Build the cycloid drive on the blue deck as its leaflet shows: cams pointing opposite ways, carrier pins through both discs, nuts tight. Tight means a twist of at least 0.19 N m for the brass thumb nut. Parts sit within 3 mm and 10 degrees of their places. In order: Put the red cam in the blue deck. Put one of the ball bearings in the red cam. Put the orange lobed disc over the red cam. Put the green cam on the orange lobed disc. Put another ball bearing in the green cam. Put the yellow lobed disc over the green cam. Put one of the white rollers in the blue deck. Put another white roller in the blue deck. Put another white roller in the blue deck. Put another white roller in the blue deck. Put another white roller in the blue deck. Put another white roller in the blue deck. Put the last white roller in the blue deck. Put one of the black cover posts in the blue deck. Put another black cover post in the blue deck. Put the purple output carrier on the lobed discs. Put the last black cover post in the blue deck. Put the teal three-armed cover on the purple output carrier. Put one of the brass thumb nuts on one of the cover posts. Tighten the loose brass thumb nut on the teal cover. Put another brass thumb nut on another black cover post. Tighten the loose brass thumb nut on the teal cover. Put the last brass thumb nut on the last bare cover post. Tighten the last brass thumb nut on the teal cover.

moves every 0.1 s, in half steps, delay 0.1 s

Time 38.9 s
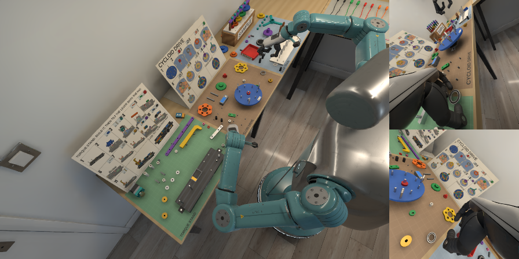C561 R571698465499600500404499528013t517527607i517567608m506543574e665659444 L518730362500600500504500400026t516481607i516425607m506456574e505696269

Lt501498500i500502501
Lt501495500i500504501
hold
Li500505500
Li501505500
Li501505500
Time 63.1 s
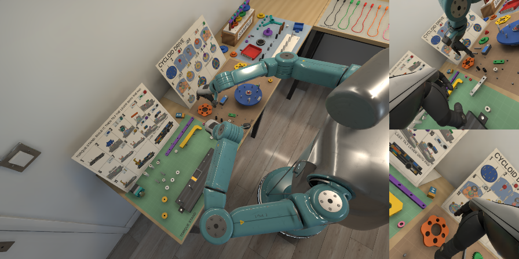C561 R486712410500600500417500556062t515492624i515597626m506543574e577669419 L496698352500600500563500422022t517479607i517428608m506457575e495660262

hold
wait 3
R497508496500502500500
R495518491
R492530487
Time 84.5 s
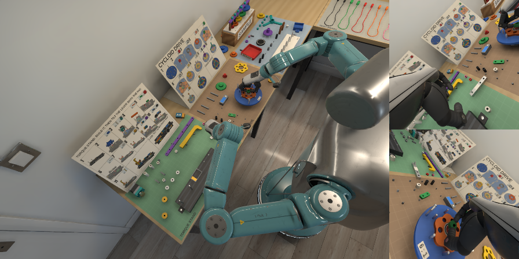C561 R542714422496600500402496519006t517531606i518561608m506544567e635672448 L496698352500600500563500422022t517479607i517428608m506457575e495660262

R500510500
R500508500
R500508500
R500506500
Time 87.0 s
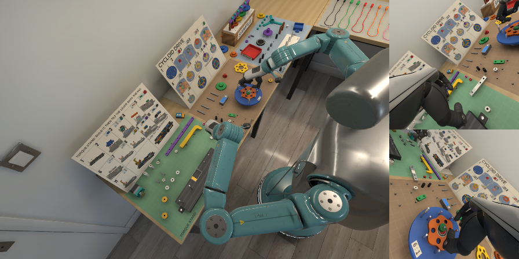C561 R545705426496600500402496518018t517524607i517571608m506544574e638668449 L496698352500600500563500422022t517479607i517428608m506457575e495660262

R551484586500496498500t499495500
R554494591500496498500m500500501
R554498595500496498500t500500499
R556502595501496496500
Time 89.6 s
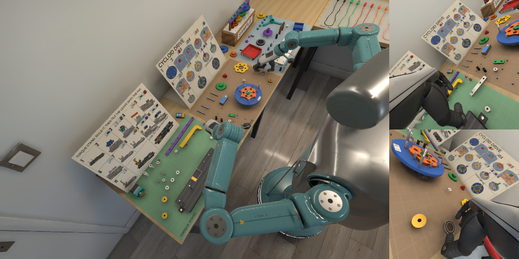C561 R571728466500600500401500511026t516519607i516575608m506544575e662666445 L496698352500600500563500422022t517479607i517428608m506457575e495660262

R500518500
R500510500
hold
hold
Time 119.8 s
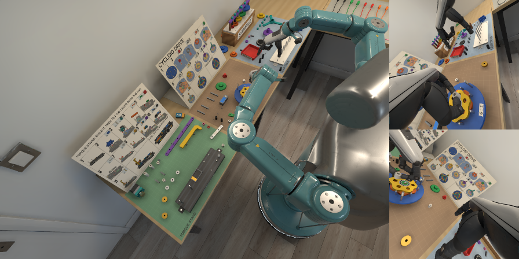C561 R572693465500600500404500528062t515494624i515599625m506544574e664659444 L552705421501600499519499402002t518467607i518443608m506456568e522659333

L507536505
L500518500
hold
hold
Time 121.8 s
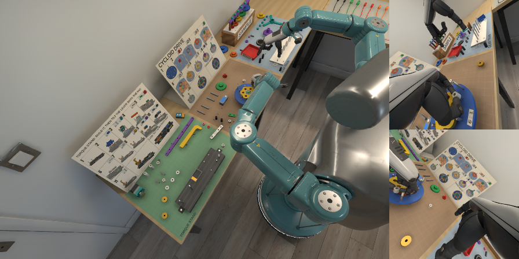C561 R572693465500600500404500528062t515494624i515599625m506544574e664659444 L553713422499600505519505402002t518467607i518443608m506456568e521664332

L498510500501500490500
L498510500
L500508500
hold
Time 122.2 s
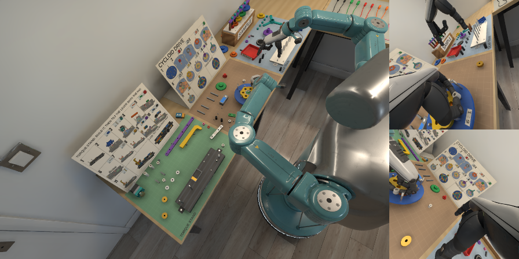C561 R572693465500600500404500528062t515494624i515599625m506544574e664659444 L553715422504600505519504402002t518467607i518443608m506456568e521666331

hold
hold
Lt500499500i501502499
Lt500501500i500501500
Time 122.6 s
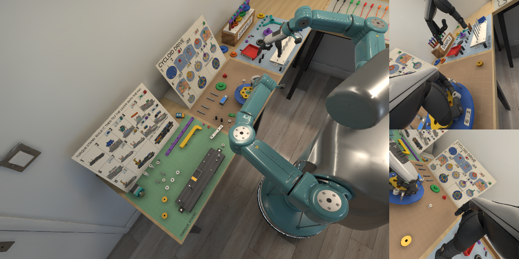C561 R572693465500600500404500528062t515494624i515599625m506544574e664659444 L553715422504600505519504402002t518467607i518443608m506456568e521666331

Li500499500
Lt500502500i499498500
Lt500502500i500497499
Lt500503501i500497500
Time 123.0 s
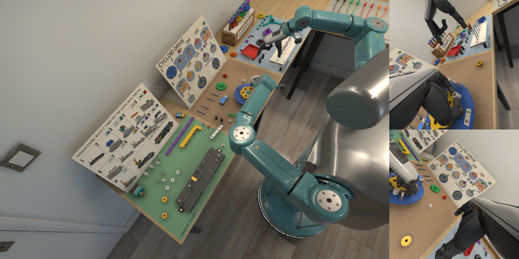C561 R572693465500600500404500528062t515494624i515599625m506544574e664659444 L553715422504600505519504402005t518469607i518441609m506456568e521666331

Lt499504500i499494500m500500502
Lt499501500i499496500m500501504
Lt499500499m500501505
Lm500500504
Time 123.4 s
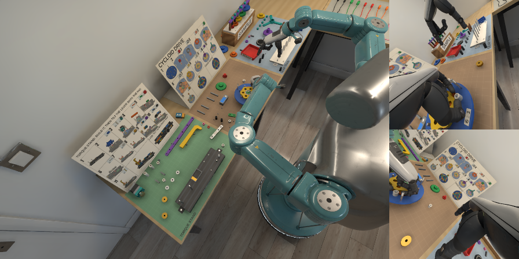C561 R572693465500600500404500528062t515494624i515599625m506544574e664659444 L553715422504600505519504402011t518472607i517435608m506457571e521666331

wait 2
Ri501501500 Li500500499m500500501
Rt501499500i501502500
Rt500497500i500505499
Rt500495499i500505498
Rt500495499i500504499
hold
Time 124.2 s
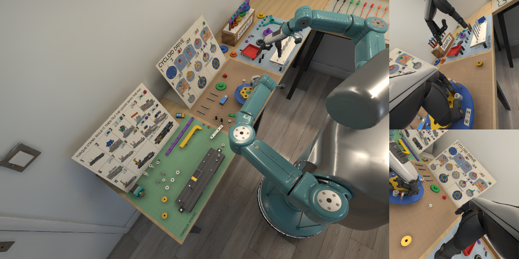C561 R572693465500600500404500528068t515490624i515603625m506544574e664659444 L553715422504600505519504402010t517471606i518435607m506457574e521666331

hold
hold
hold
Rt500505502i500490502 L500488500
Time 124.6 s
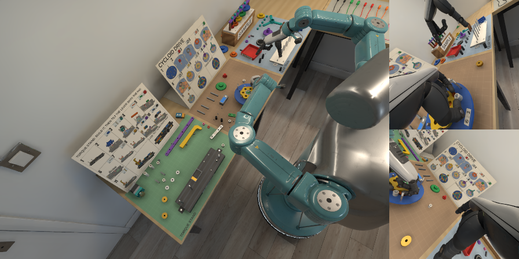C561 R572693465500600500404500528072t515488623i515605624m506544574e664659444 L553715422504600505519504402010t517471606i518435607m506457574e521666331

Rt500511501i500485501 L500474498
Rt500511501i500485497 L495456495
Rt500512500i500489491 L490444485500498500500e484462490
Ri500489484 L475448463500492500500
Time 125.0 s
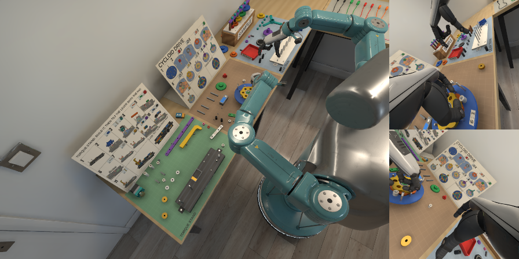C561 R572693465500600500404500528051t515499626i515587621m506544574e664659444 L552707421504600505520504402010t517471606i518435607m506457574e519661330

R498500498i501489486 L459464439498488500500
R490502497t500501497i501490491 L448480423496486501500
R477504493500498500500t500505493i501490497 L445488415496484501500
R458508488500496500500t501511485i501495499e462504514 L443494413496484501500e449488427
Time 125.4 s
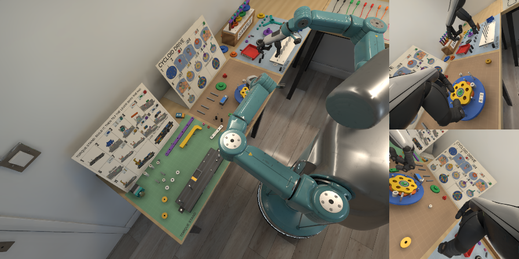C561 R570694464500600500404500528037t515506623i517573608m506544574e662660445 L542701406503600505530503405010t517471606i518435607m506457574e508658318

R437510483500496500500t501511484i501495500 L441496412496484501500
R420512479500496500500t500509488 L441496410496482501500
R414520476502496500500t501509495 L441496412496482501500
R418528477502496500500t501508498 L441496412496484501500
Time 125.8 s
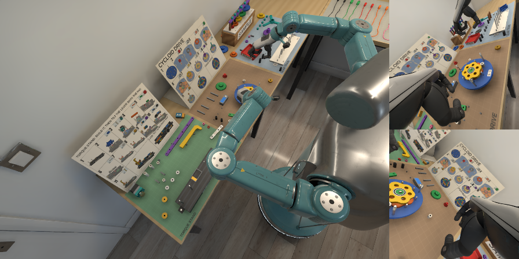C561 R554697460500600500403500525021t516519607i517568607m506544574e648662449 L530700388502600504541502409010t517471606i518435607m506457574e499657302

R428540480500496500500t500501499i500498499 L441496412496484501500e473490411
R450552487t500498500i500499500 L443494411496484501500e479488408
R471560492t501503500 L443494411496482501500e485492407
R489564495t501504501 L443494411496482503500e490496404
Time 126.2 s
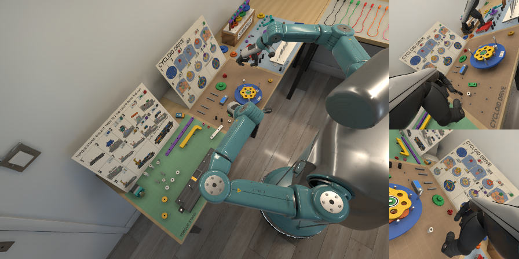C561 R543707457501600500403501523018t517522606i517567607m506544574e638667449 L517699369501600502552501414010t517471606i518435607m506457574e494655282

R498562498 L443494413496484503500e499494409
R500548500t500500499i500498499 L448494421498486500500
R500532500t500501499i500501500 L454496432498486500500
R500516500t500501500 L467498450498490500500
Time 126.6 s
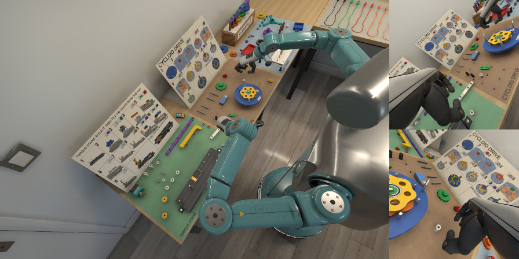C561 R542717457500600500403500523015t517525606i517566607m506544574e638670448 L506698352500600501561501421010t517471606i518435607m506457574e495655263

Ri500501501 L479498469498494500500
L490500485
hold
L500500500
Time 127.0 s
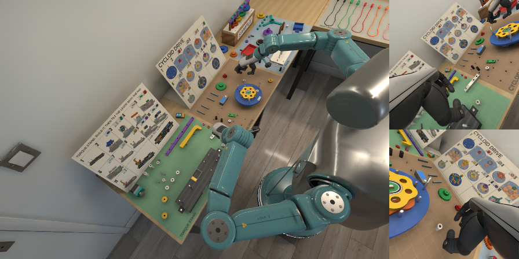C561 R542718457500600500403500523014t517526607i517568608m506544574e638671448 L503698348500600500563500422010t517471606i518435607m506457574e495655259

hold
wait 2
R499508496
R497518490
R496530484500498500500
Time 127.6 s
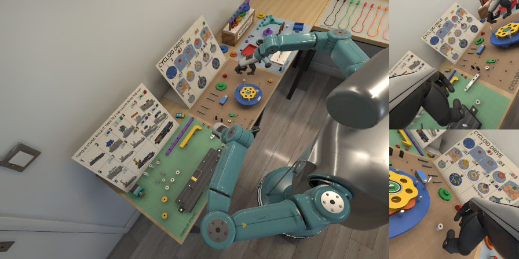C561 R542719456500600500403500523014t517526607i517568608m506544574e638671448 L503698348500600500563500422010t517471606i518435607m506457574e495655259

R496536484
R498536488
R499530492502500502500
R499524496
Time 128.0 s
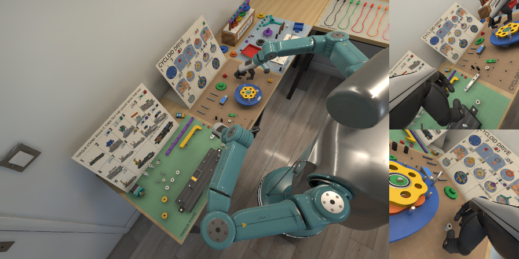C561 R542726453500600500403500522014t517526607i517568608m506544574e638674448 L503698348500600500563500422010t517471606i518435607m506457574e495655259

R500518500500500500500
R500510502
R500504500
hold
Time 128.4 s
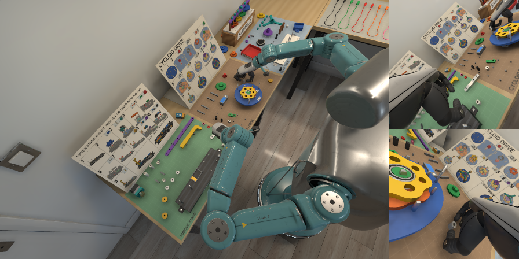C561 R542729453500600500403500522014t517526607i517568608m506544574e638675447 L503698348500600500563500422010t517471606i518435607m506457574e495655259

Rt500505500i500495500
hold
Ri500495500
Ri501495500
Rt500501500i501495500
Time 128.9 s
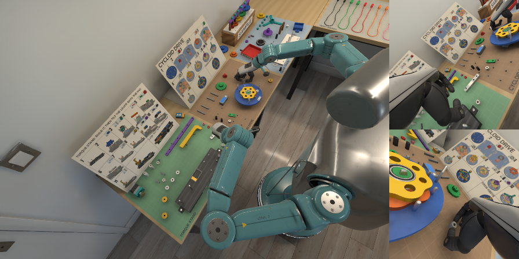C561 R542729453500600500403500522007t517531607i518563608m506544574e638675447 L503698348500600500563500422010t517471606i518435607m506457574e495655259

Rt500502500i500495500
Rt500503500i500495500
Rt500499499i500499499
Rt501501498i501497498m500500499
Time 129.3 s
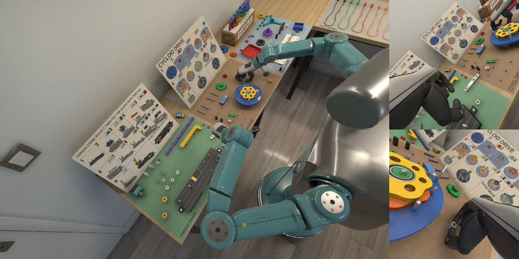C561 R542729453500600500403500522003t517533607i518558609m506544574e638675447 L503698348500600500563500422010t517471606i518435607m506457574e495655259

Rt501502498m500500497
Rt501503499
Rt500503499i500497498m500500497
Ri500496498m500500497
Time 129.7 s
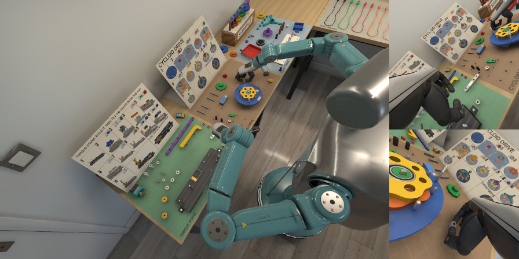C561 R542729453500600500403500522002t518533606i519557608m506544571e638675447 L503698348500600500563500422010t517471606i518435607m506457574e495655259

Rm500500497
Rm500500497
R500498500m500500497
R500488500m500500497
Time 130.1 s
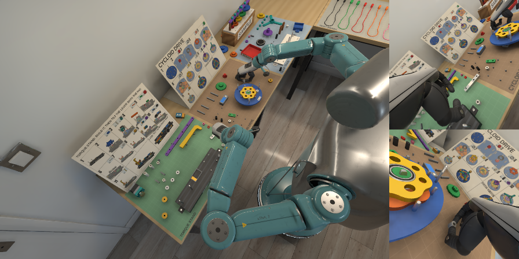C561 R542729453500600500403500522002t518534606i518557608m506544568e638675447 L503698348500600500563500422010t517471606i518435607m506457574e495655259

R500474500
R500454500
R500436500
R500426498
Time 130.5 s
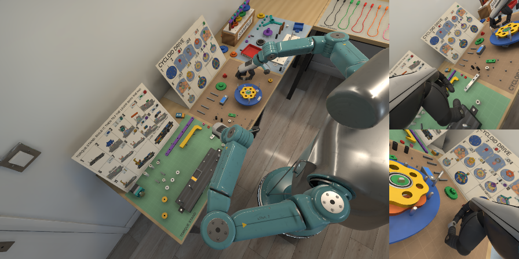C561 R542722453500600500403500522002t518534606i518557608m506544565e638672448 L503698348500600500563500422010t517471606i518435607m506457574e495655259

R499426494e497470507
R497426480
R495430462
R492454432
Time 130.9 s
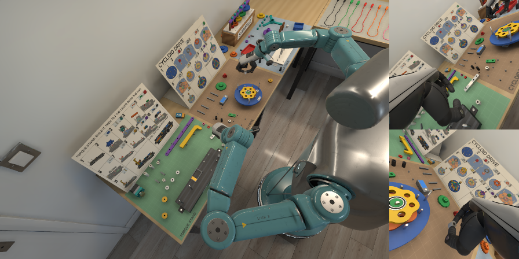C561 R541706450500600500403500522002t518534606i518557608m506544565e637667449 L503698348500600500563500422010t517471606i518435607m506457574e495655259

R490484415
R491518426
R495542448
R498546474
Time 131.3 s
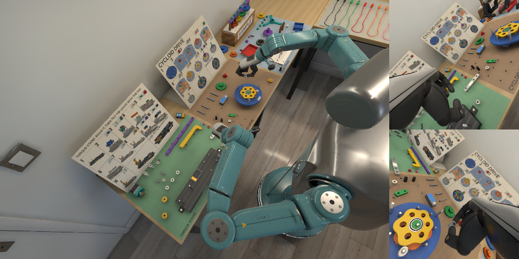C561 R539705435500600501403500522002t518534606i518557608m506544565e633669449 L503698348500600500563500422010t517471606i518435607m506457574e495655259

R499536492
R500520500
hold
hold
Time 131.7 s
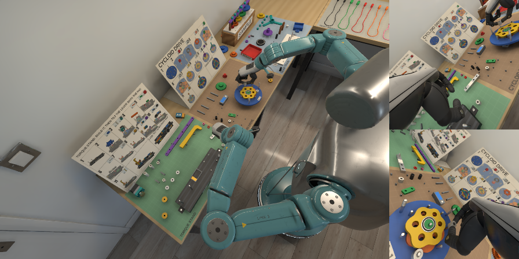C561 R539711433500600500403500522002t518534606i518557608m506544565e633671449 L503698348500600500563500422010t517471606i518435607m506457574e495655259

R500500500500502500500
hold
hold
hold
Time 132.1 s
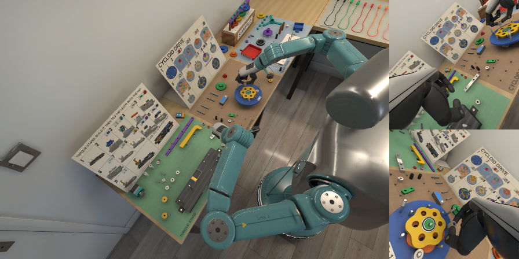C561 R539711433500600500403500523002t518534606i518557608m506544565e633671448 L503698348500600500563500422010t517471606i518435607m506457574e495655259

R500502500500498502500
R500506502499498506500
R500508502499498508500
R500506502
R500504500
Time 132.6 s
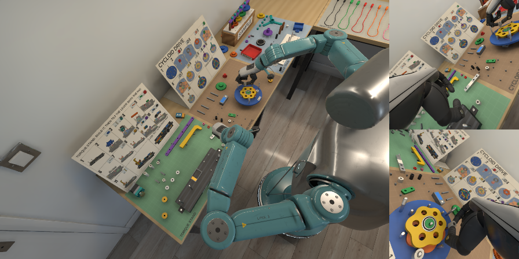C561 R539712434496600500403496522002t518534606i518557608m506544565e635671448 L503698348500600500563500422010t517471606i518435607m506457574e495655259

R500504500
R500504500
R500504500
R500506500504500501500
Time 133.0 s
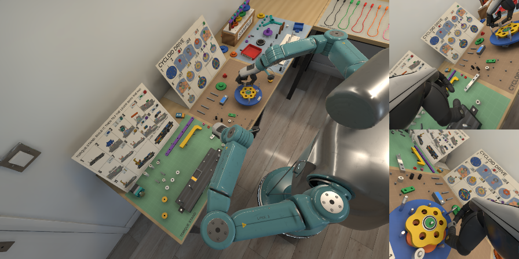C561 R539713434496600500403496522002t518534606i518557608m506544565e635672448 L503698348500600500563500422010t517471606i518435607m506457574e495655259

R500506500508500503500
R500506500508500503500
R500508500
R500508500
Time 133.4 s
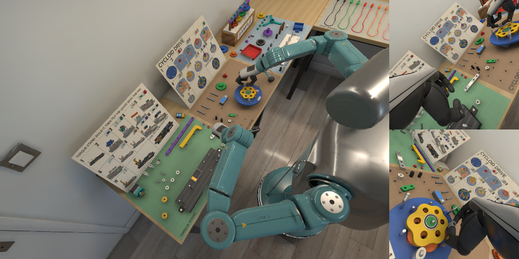C561 R539714434494600505403494522002t518534606i518557608m506544565e635673448 L503698348500600500563500422010t517471606i518435607m506457574e495655259

Rt499502499i501495498m500501499
hold
hold
Rt500501500i501498499
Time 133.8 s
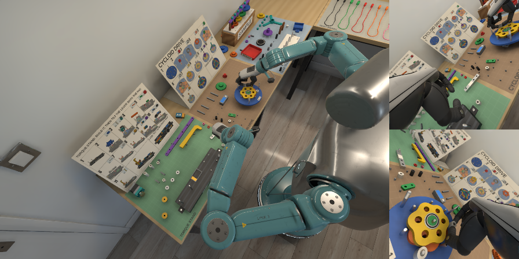C561 R539715434494600505403494522002t517534606i518557608m506545564e635673448 L503698348500600500563500422010t517471606i518435607m506457574e495655259

Rt501500500i500500499m500499501
Rt501499500i500501500
Rt500498500i499502500
Rt500497500
